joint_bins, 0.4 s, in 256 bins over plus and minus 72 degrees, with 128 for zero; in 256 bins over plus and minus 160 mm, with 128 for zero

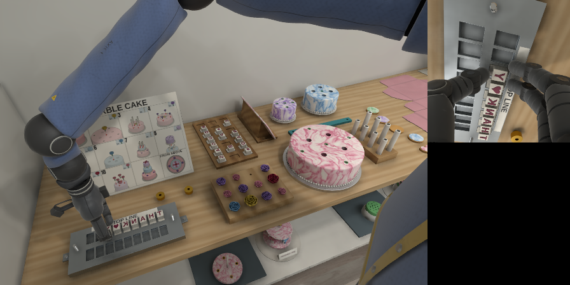R joints 95 2 -125 83 -57 9 -161, 769 106 895, -1 -3 -100, 90 -44 1, 27, tips 0 -25 177, 15 23 178, -15 24 179. Torso joints 855. Camera 244 271 1563, 46 -62 -64, -82 -57 -3

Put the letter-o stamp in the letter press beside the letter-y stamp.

132 136 134 137 123 127 148 44 128 128 128 128 128 128 128 128 128 128
